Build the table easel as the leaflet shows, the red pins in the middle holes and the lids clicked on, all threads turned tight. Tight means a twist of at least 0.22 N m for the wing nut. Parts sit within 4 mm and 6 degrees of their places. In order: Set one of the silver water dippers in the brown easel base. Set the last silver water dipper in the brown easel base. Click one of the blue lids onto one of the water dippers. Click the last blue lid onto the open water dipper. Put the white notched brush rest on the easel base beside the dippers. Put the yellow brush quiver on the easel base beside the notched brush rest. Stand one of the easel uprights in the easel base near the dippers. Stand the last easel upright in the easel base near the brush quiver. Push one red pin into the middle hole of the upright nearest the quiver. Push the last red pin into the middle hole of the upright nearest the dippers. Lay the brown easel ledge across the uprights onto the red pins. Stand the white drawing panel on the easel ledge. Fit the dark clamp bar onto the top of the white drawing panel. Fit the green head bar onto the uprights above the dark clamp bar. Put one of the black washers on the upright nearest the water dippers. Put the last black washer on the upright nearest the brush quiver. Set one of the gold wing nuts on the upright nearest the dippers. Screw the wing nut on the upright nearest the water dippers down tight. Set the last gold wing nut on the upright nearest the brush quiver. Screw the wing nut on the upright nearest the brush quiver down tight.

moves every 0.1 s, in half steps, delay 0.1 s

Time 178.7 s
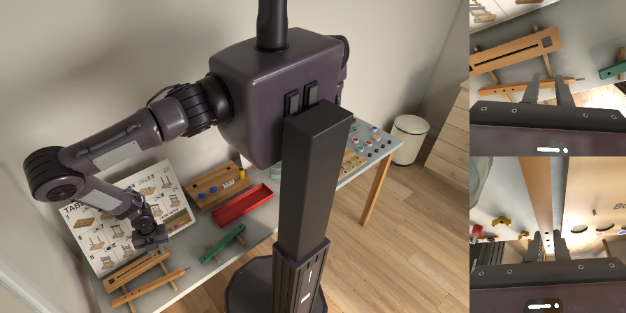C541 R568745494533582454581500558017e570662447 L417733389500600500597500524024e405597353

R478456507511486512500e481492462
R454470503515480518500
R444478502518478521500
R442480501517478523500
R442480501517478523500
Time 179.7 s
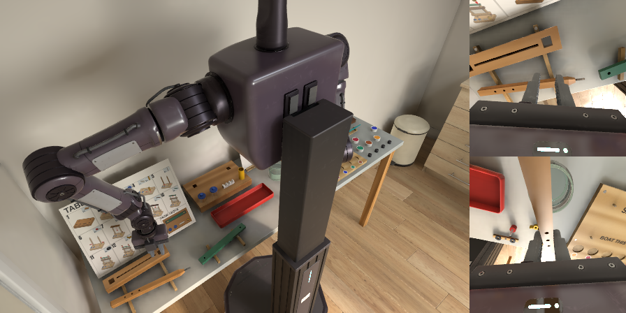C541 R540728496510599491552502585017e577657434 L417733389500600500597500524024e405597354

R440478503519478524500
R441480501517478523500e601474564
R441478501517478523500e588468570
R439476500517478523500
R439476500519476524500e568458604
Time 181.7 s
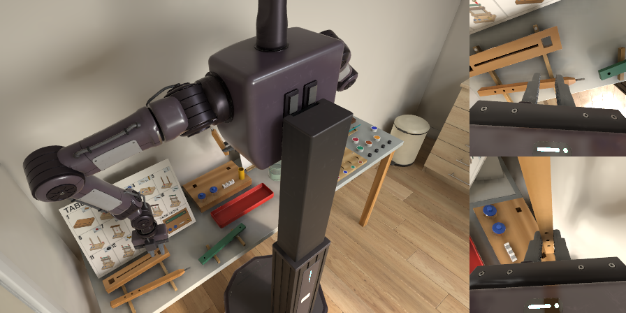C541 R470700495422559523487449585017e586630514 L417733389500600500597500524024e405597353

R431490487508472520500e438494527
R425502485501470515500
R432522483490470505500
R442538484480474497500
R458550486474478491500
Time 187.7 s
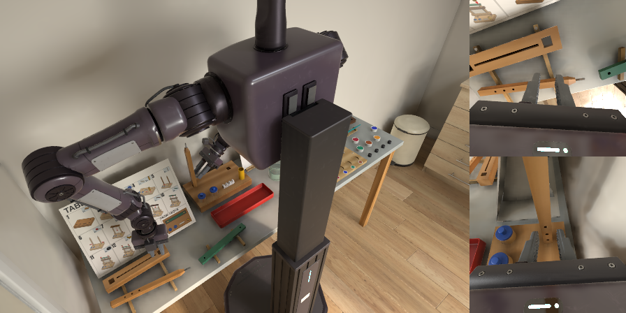C541 R441735489433557452441499581028e540638509 L417733389500600500597500524024e405597353

R508492503
hold
hold
hold
hold
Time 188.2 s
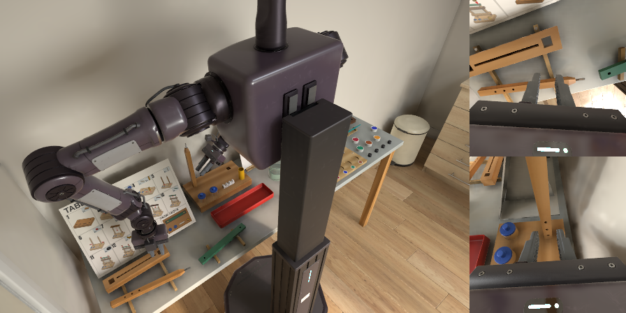C541 R443733490434557452441500581028e543637511 L417733389500600500597500524024e405597353

hold
hold
hold
hold
hold
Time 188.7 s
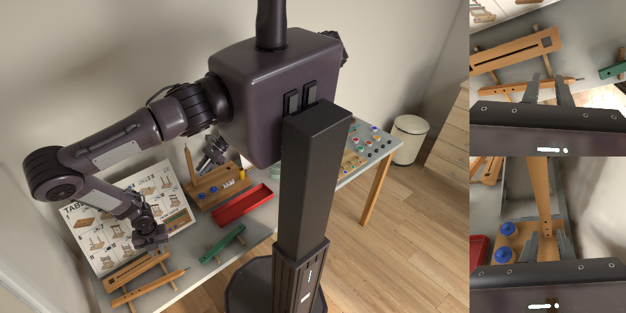C541 R443733490433557452441500581028e543637511 L417733389500600500597500524024e405597353

hold
L502502494497486508510
L499508489497472516500
L498510489496468518500
L498508487496468518500
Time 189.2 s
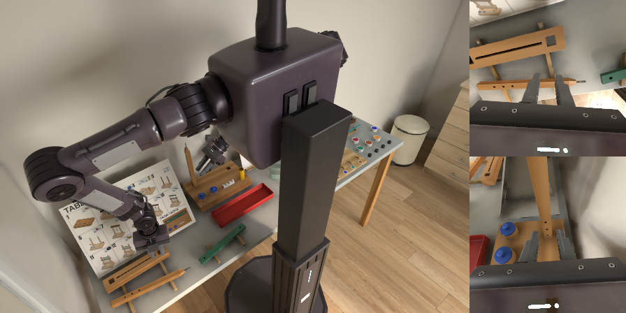C541 R443733490433557452441500581028e543637511 L417735388493600498593507537024e405599354

L498508489496468518500
L498508487498468518500
L498508489498468518500
L500508487498468518500
L500508487500468519500
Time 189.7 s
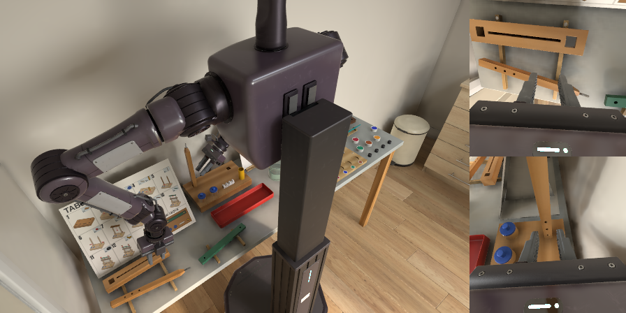C541 R443733490433557452441500581028e543637511 L415737385480597491577522560034e404603357

L498508487502468520500
L498508489504470520500
L500508487503470522500
L500508487503470522500
L499506489504470520500e502528520
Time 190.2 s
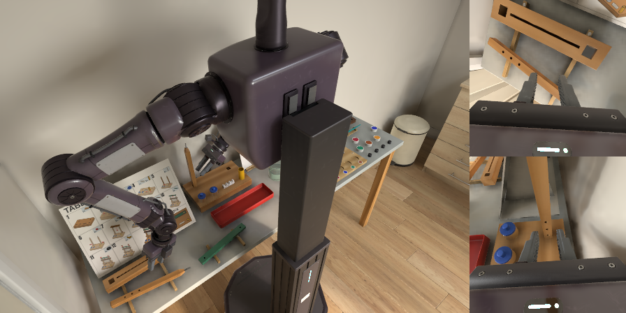C541 R443733490433557452441500581028e543637511 L414740381465592484549533580034e404609361

L498506487505472521500e502526518
L498506487507472523500
L501508485507472523500
L500508487507472523500
L499506489509474524500
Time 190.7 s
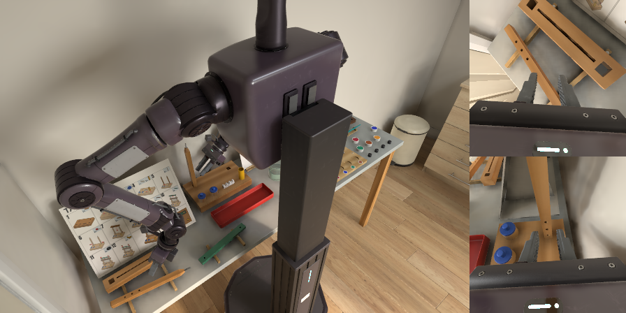C541 R443733490434557452441500581028e543637511 L413742378450584476515535593034e407619365

L499506489509474524500e522530486
L500506487511474525500e527530477
L501506485511474525500e527528484
R503498499 L498506487512476525500e523528493
L499506489512480525500e520528498
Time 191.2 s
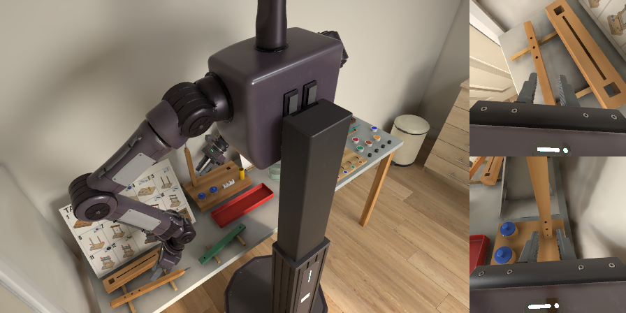C541 R443733490433557452441500581028e543637511 L413745374439573470483525595034e413627361

L501504492510486520500
L502500494506490513500
L501500498505492510500
L501502496505492510500
L501502496505492510500
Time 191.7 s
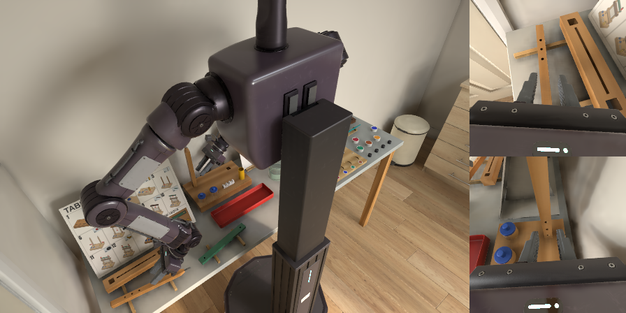C541 R443733490433557452441500581028e543637511 L412746373432566467469515594034e415631362

L502500494506492508500
L502500494506492508500e511512498
L502502494505492510500
L504502495505494510500
L501500496505494510500
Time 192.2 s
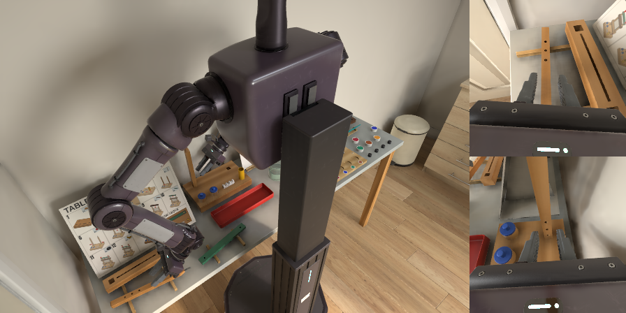C541 R443733490433557452441500581028e543637511 L412747371429561465460506591034e418635363

L501500496505492510500
L501502496505492510500
hold
hold
hold
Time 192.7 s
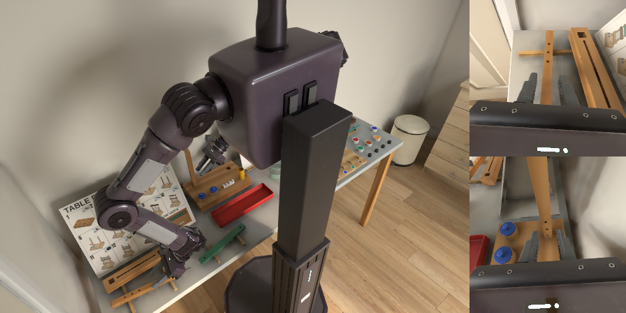C541 R443733490433557452441500581028e543637511 L412747370427557463455500589034e420637364

L486510491e512504489
L472522484e520508484
L471524479e519508483
L474520483
L479516487
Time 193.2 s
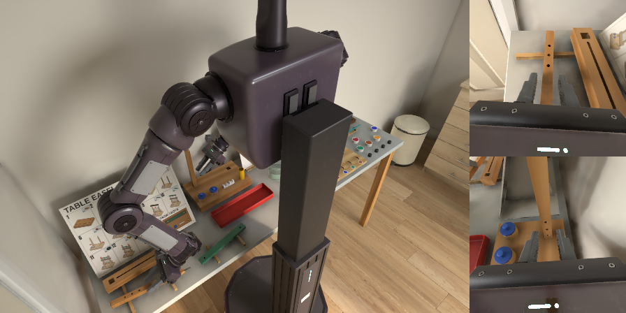C541 R443733490434557452441500581028e543637511 L406752367427557463455500589034e424639361

L486512493
L495504496501498498500
hold
L503498499500500500500
hold
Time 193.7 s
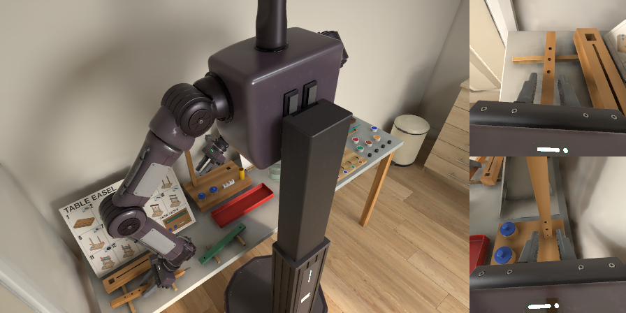C541 R443733490433557452441500581028e543637511 L403754366428558462454500589034e424639360

L502498501500500500466
hold
hold
hold
hold
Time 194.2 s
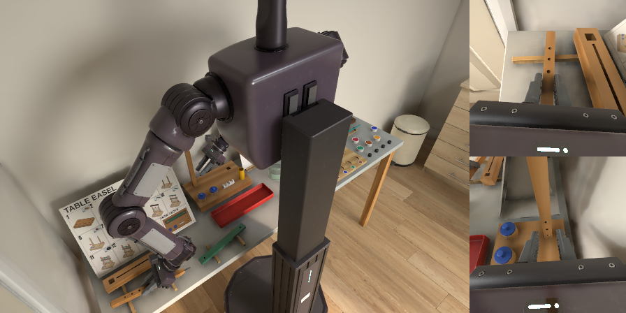C541 R443733490433557452441500581028e543637511 L403754366428558462454500589017e424639360

hold
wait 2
R544488502 L502476501
R583474503 L502452501501504498500
R602470505 L501442503497512490500
R601470503 L502444505493518483500
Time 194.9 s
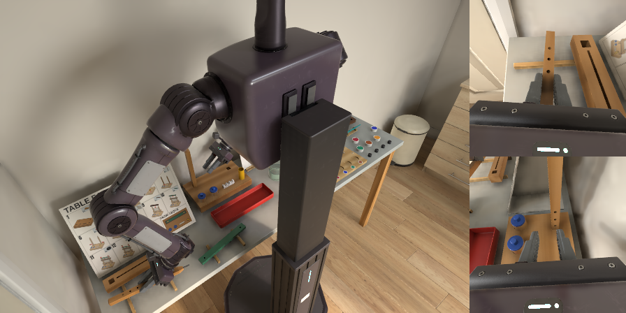C541 R454730491433557452441500581028e552635516 L403748366428559464457501590017e421635359

R597470502 L501450504493522478500
R592470502 L501456504496526475500
R592472502 L500458506496526475500
R596472503 L502456507495526477500
R596470503 L502456507495528479500
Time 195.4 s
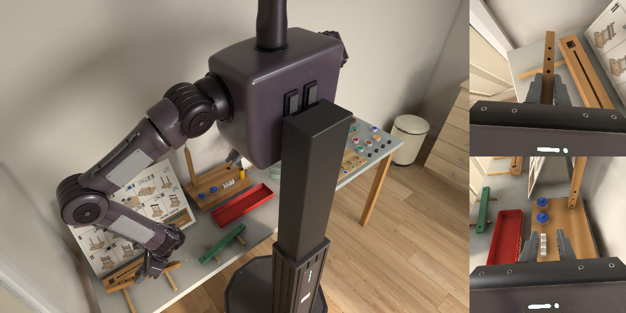C541 R483721492433557452442499581028e581623521 L403733368437574478483515597017e411613352

R596470503 L502456505495530479500
R597472502 L504456506496530480500
R596472503 L502456505498528480500
R594472503 L502458505498530480500
R594472503 L502460505500528483500
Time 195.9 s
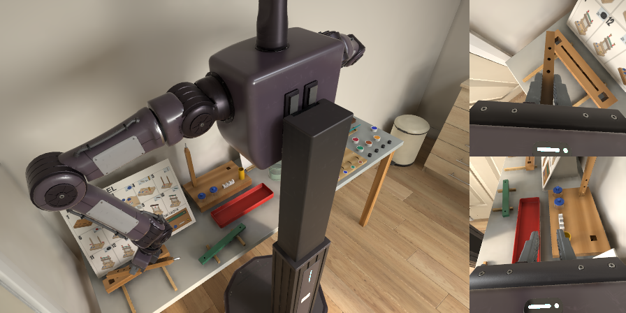C541 R510713493433557452442499581028e601610517 L403721370448585492515519597017e409593347

R594472503 L503474503499516489500
R597472502
R597472502
R594472503
R594472503
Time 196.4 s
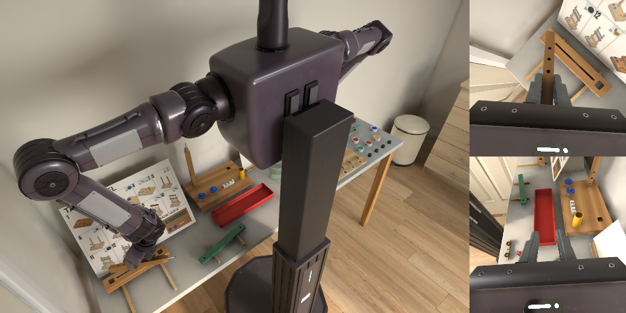C541 R536705494433557452442499581028e616596507 L403718370452587495522518596017e410587346

R589474501
R561482500
R532490498 L500498500
R517494500
R516496501
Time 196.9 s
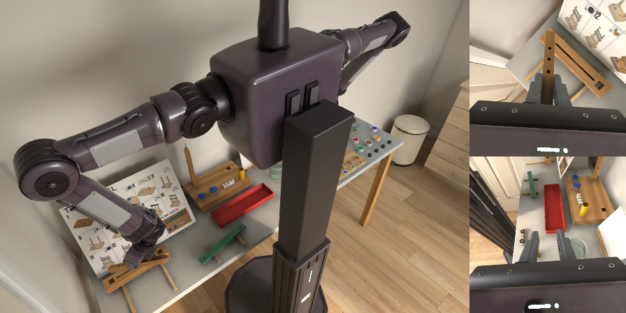C541 R551701494433557452441499581028e622590501 L403718371452587495522518596017e410587346

R519496500e501484503
R520494498e497482503
R520496496e497484503
R519494500e495486502
R520494498
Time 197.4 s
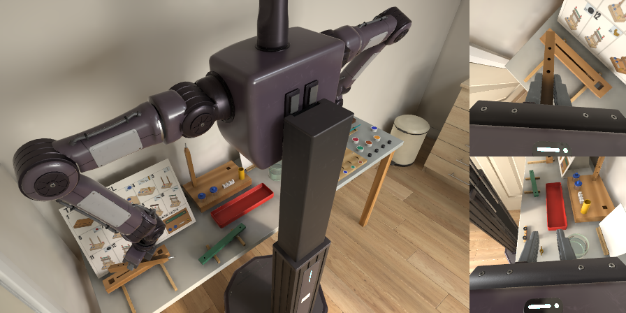C541 R555700495433557452441499581028e622587501 L403718371452587495522518596017e410587346

R518494498
R515494499
hold
hold
R501500498
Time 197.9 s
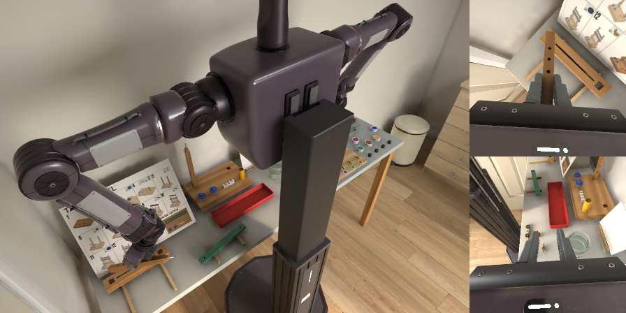C541 R559699495433557452441500581028e622584501 L403718371452587495522518596017e410587346

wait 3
L501500496
R501500496
hold
L501500498
hold
hold
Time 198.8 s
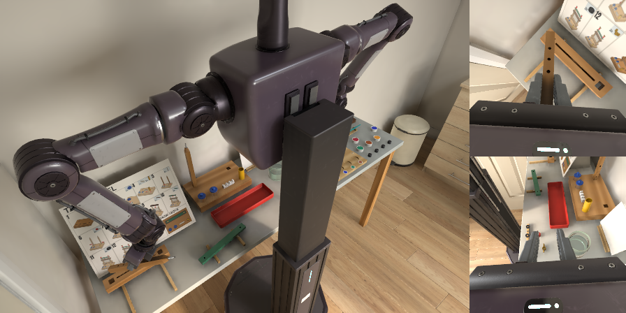C541 R559699494433557452441500581028e622584501 L403718370452587495522518596017e410587346

B500498500
B500494500
B500488500
R504500501 B500482500
B500476500
B499471500
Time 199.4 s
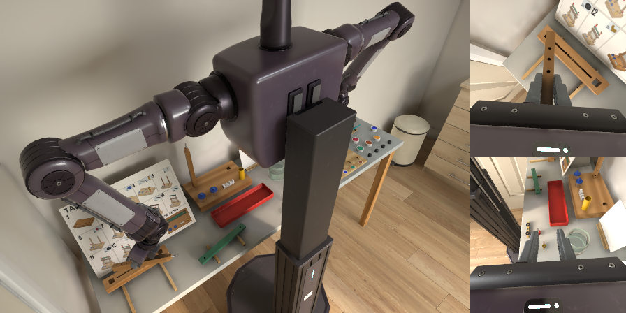C541 R562699497434557452441500581028e626584504 L406719373452588495522518596017e413587349

B499466499
B499461499
B500457500
B500453500
B499449500
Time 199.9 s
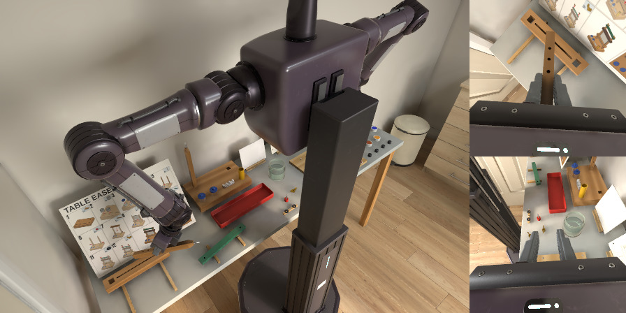C541 R579699508433557452441500581028e642584515 L423718384452587495522518596017e430587360

B499446499
B499443499
B499441499
B499439500
B499438500
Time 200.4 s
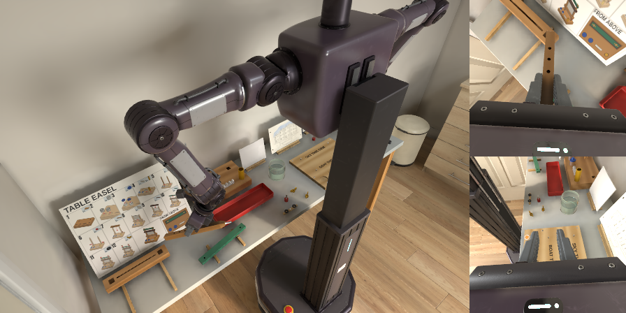C541 R607699528433557452442500581028e673584536 L451718404452587495523518596017e460587382

B499437500
B499436499
B499436499
B499437499
B499438500
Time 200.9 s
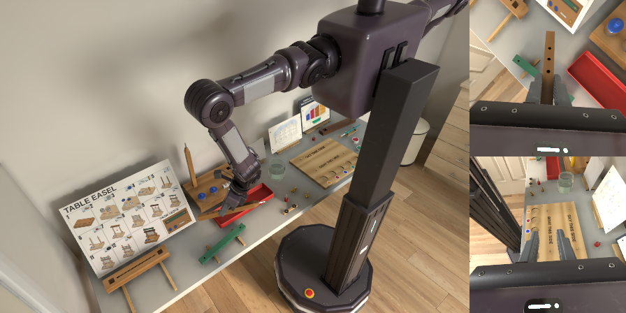C541 R636699548433557452442500581028e702584556 L480718425452587495523518596017e489587403

B499440500
B499442500
B500445499
B500448499
B499451500
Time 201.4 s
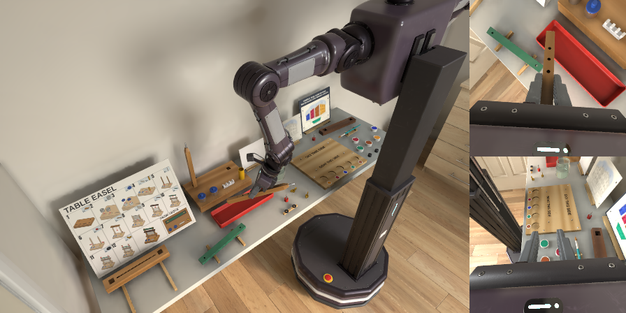C541 R663699567433557452442500581028e728584575 L507718444451587495523518596017e515587421

B499455500
B499460500
B499464499
B500469499
B500475500
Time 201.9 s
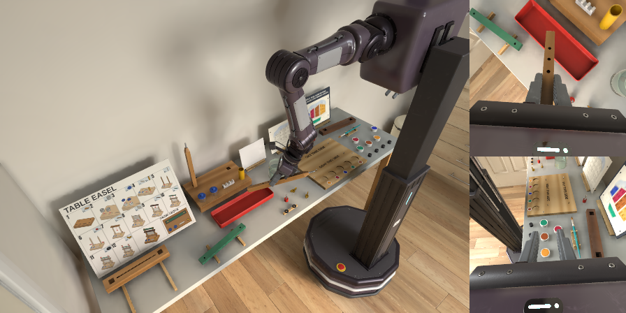C541 R682699580433557453442500581028e746584587 L526718457451587495523518596017e533587434

B500480500
B500485500
B500491500
hold
hold
